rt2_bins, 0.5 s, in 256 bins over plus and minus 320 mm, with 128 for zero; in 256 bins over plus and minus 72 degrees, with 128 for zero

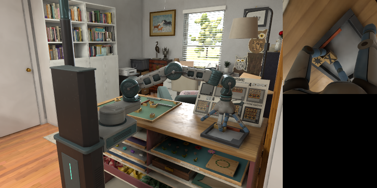R 443 -489 30, 1 0 -100, -100 7 -1, 40, tips 0 -29 157, 121 0 140, 0 30 157, -121 0 140. Base. Camera -655 -725 500, 78 57 -26, 59 -81 -1

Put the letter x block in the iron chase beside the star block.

0 132 127 131 126 97 128 189 128 128 128 128 128 128 128 128 128 128 128 128 128 128 128
